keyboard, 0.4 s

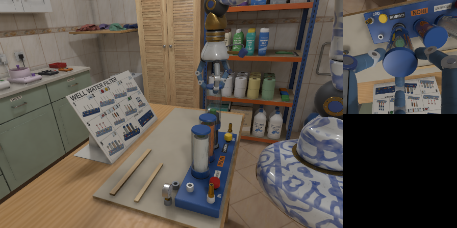R 136 222 712, 0 100 -2, -88 0 -48, 50, tips 0 -33 146, 30 17 146, -28 16 146. Base. Camera 1308, -2 41 91, 100 4 0

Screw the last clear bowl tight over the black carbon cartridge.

> f61 s1 x15 middle -1 -1 0
